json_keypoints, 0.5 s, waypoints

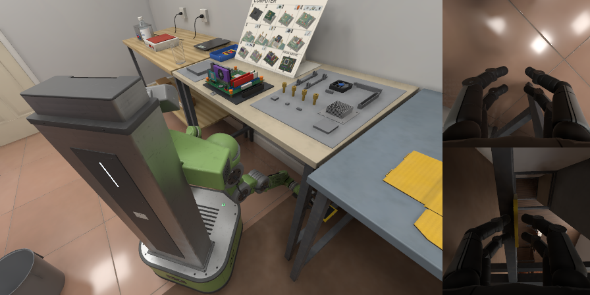R 293 -612 184, -62 -78 0, 0 0 100, 17, tips 18 -17 146, 18 17 147, -18 16 147, -18 -17 147. L 421 110 249, 0 0 -100, 0 100 0, 28, tips 18 22 146, 18 -22 147, -18 -23 147, -18 22 146. Base. Camera -385 -411 1193, 68 31 -66, 30 -95 -13
{"right": {"points": [367.4, -518.0, 183.7, 292.8, -611.9, 165.0, 292.6, -611.9, 202.2], "thumb": [18.4, -16.6, 146.2], "index": [18.4, 16.6, 146.6], "middle": [-18.4, 16.5, 146.5], "ring": [-18.4, -17.3, 146.9]}, "left": {"points": [421.8, 110.8, 369.2, 421.4, 134.4, 249.1, 421.5, 86.5, 249.3], "thumb": [18.4, 22.0, 146.3], "index": [18.4, -21.9, 146.9], "middle": [-18.4, -22.6, 146.6], "ring": [-18.4, 22.4, 146.5]}, "base": [0.0, 0.0, 0.000]}

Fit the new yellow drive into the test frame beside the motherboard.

{"right": {"points": [357.7, -530.0, 183.8, 283.1, -624.0, 165.2, 283.1, -624.0, 202.5], "thumb": [18.4, -15.8, 146.7], "index": [18.4, 16.3, 146.4], "middle": [-18.4, 15.6, 146.6], "ring": [-18.4, -15.6, 146.6]}, "left": {"points": [421.9, 110.7, 369.2, 421.5, 134.2, 249.2, 421.6, 86.5, 249.3], "index": [18.4, -21.3, 146.8], "middle": [-18.4, -22.7, 146.6], "ring": [-18.4, 22.5, 146.4]}, "base": [0.1, 0.1, 0.000]}
